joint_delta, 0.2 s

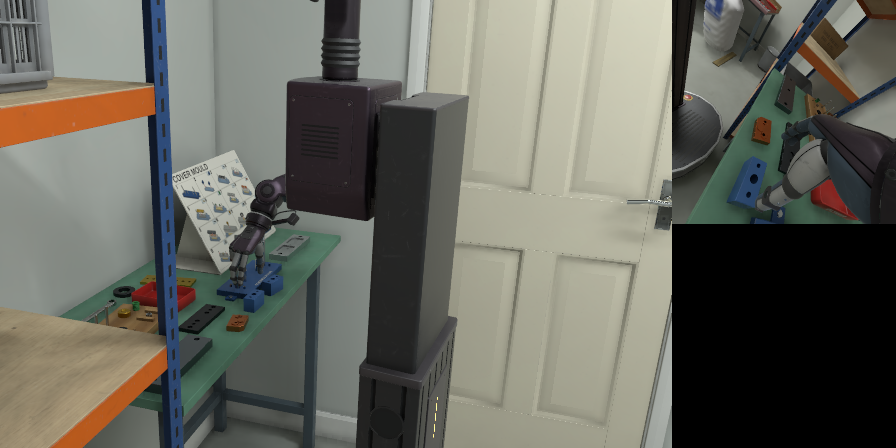R joints 24 65 -56 102 97 -48 -69, 355 -220 89, 0 1 -100, 12 99 1, 74, tips 13 -4 105, 20 83 105, 5 83 105, -8 34 56, -18 33 50. Torso joints 797. Base. Camera -370 1015 663, 36 -88 -30, -92 -39 4

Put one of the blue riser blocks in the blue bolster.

R508468497432527447388501t500500500i500500500m500500500r500500500l501500500 B500500500
